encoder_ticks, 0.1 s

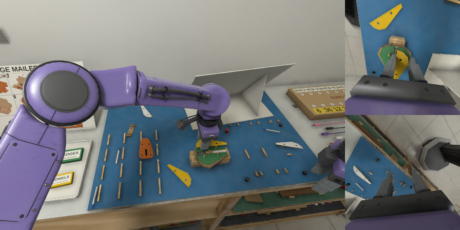R joints 144 103 47 128 40 131 96, 359 -401 145, 0 0 -100, -91 42 0, 49. L joints 121 -7 53 77 -28 -73 5, 492 -83 114, 4 -1 -100, 98 18 4, 35. Torso joints 725. Base. Camera 131 4 622, 69 4 -72, 6 -100 0
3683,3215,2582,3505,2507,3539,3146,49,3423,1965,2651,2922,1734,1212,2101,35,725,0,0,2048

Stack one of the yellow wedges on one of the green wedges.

3683,3216,2582,3506,2507,3539,3146,49,3419,1959,2647,2916,1730,1221,2106,26,725,0,0,2048
